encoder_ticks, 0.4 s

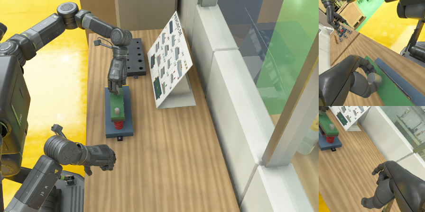R joints 72 79 -46 131 86 -77 27, 372 -272 219, 0 0 -100, 91 42 0, 47, tips 15 4 124, 15 90 125, 6 43 74, -10 40 66, -21 39 60. L joints 98 50 -92 96 127 -74 -65, 428 159 158, 0 0 -100, 29 96 0, 24, tips 16 -27 124, 24 -66 125, 6 -66 125, -10 -43 56, -22 -42 50. Torso joints 290. Base. Camera 476 -871 1163, 10 67 -74, 99 -13 1
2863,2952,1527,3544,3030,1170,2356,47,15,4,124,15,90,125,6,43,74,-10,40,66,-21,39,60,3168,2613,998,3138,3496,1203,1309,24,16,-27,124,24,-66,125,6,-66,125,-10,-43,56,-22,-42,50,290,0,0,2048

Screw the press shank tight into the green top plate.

2861,2953,1526,3544,3029,1173,2356,48,15,4,124,15,90,125,6,43,74,-10,40,66,-21,39,60,3156,2455,1001,2967,3530,905,893,9,18,-54,114,22,-51,120,5,-55,120,-10,-42,56,-21,-42,50,291,0,0,2048
